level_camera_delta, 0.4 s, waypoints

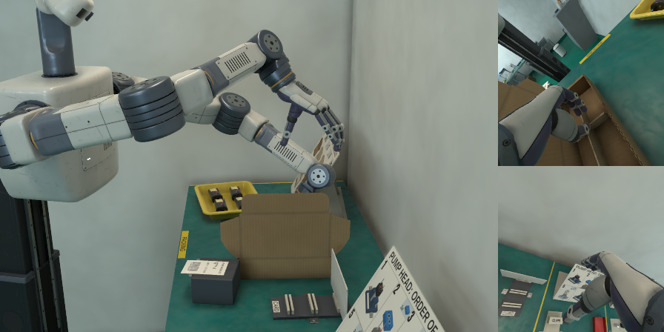R 126 374 1303, 0 100 0, 97 0 -25, 96, tips 15 -12 123, 21 106 124, 4 106 125, -13 107 122, -28 104 102. L 83 764 1656, -2 100 -5, 100 2 -4, 20, tips 15 -29 124, 24 -64 125, 6 -65 125, -10 -41 66, -22 -40 59. Base. Camera 846, -1 31 95, 100 2 0

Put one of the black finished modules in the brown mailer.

R500500500 L500386500500500500501t500500500i500500500m500500500r500500500l500500500 B500500500
